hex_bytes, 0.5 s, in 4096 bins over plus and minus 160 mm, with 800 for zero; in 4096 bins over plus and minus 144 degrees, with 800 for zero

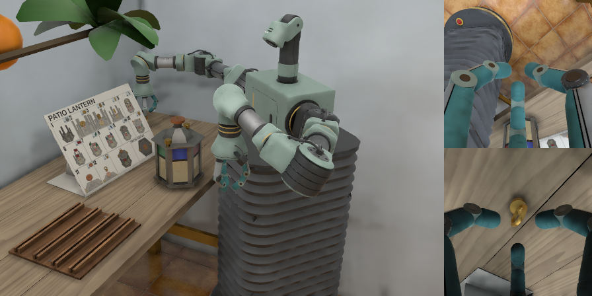R -340 798 2040, 0 100 0, 95 0 -32, 43, tips 0 -30 133, 25 15 132, -26 15 132. L 25 645 1135, 0 100 0, -63 0 -77, 19, tips 0 18 146, 15 -9 146, -14 -9 147. Base. Camera 854, 1 43 90, 100 -1 0

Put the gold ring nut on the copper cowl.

8068049A3800800800B15800800800800800800800800800800800800800800800DD4800800800800800800800800800800800800
